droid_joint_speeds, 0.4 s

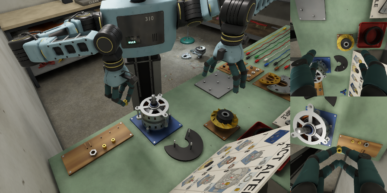R joints 94 41 -82 114 -83 98 -59, 409 -113 181, 1 0 -100, 69 -73 0, 6, tips 19 -10 129, 19 12 131, -19 5 128, -19 -4 128. L joints 130 58 -116 113 -69 90 80, 423 240 220, 0 1 -100, 87 49 0, 108, tips 19 62 132, 19 -62 131, -19 -62 131, -19 63 131. Torso joints 696. Base. Camera 917 -51 611, -76 3 -65, 11 99 -9

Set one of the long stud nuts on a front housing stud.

[0.05, -0.64, 0.01, 0.02, 0.08, -0.07, -0.03, 1.00, 0.000, -0.002, 0.003, 0.000, 0.000, 0.000, 0.000, 0.000, 0.000, 0.000, 0.000, 0.000, 0.00, 0.00, 0.00, 0.00, 0.00, -0.01, 0.00, 0.03, 0.000, 0.000, 0.000, 0.000, 0.000, 0.000, 0.000, 0.000, 0.000, 0.000, 0.000, 0.000, 0.002, 0.000, 0.000, 0.000]
